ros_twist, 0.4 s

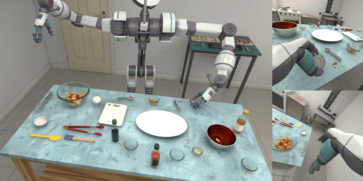R 193 -739 449, 1 0 -100, 94 -34 1, 119, tips 21 -14 152, 30 130 154, 6 130 155. L 439 399 43, -20 -62 -76, -95 30 1, 67, tips 21 -13 153, 30 -99 155, 6 -102 154. Base. Camera 1627 -103 1060, -79 3 -61, 2 100 3

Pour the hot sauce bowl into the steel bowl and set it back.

right_twist: {linear: {x: 0.000, y: 0.000, z: 0.000}, angular: {x: 0.00, y: 0.00, z: 0.00}}
right_gripper: {position: 0.119}
right_thumb: {thumb_x: 0.000, thumb_y: 0.000, thumb_z: 0.000}
right_index: {index_x: 0.000, index_y: 0.000, index_z: 0.000}
right_middle: {middle_x: 0.000, middle_y: 0.000, middle_z: 0.000}
left_twist: {linear: {x: 0.001, y: 0.001, z: -0.014}, angular: {x: 0.00, y: 0.00, z: 0.00}}
left_gripper: {position: 0.052}
left_thumb: {thumb_x: 0.000, thumb_y: 0.000, thumb_z: 0.000}
left_index: {index_x: 0.000, index_y: 0.000, index_z: 0.000}
left_middle: {middle_x: 0.000, middle_y: 0.000, middle_z: 0.000}
cmd_vel: {linear: {x: 0.000, y: 0.000}, angular: {z: 0.000}}
